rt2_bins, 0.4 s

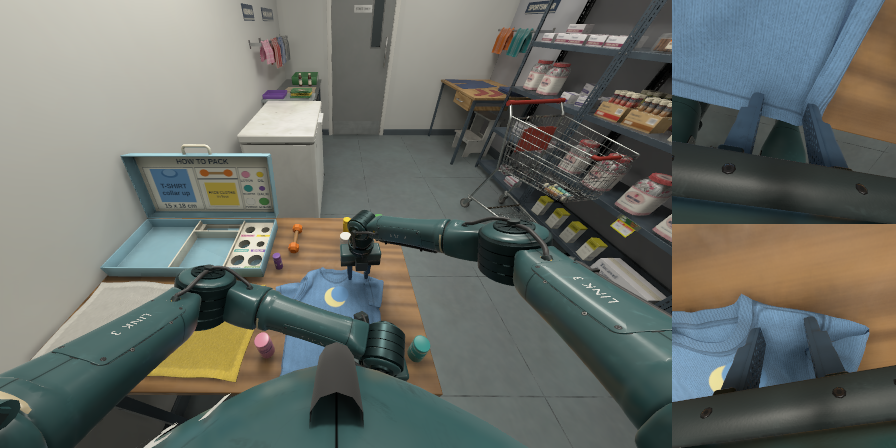R 528 -68 22, -1 -1 -100, 5 -100 1, 39. L 246 -74 22, 1 0 -100, 5 -100 0, 39. Base. Head 0 42. Camera 113 0 608, 74 0 -67, 0 -100 0

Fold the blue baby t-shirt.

0 128 128 125 128 128 128 165 128 127 125 128 128 128 172 128 128 128 128 128
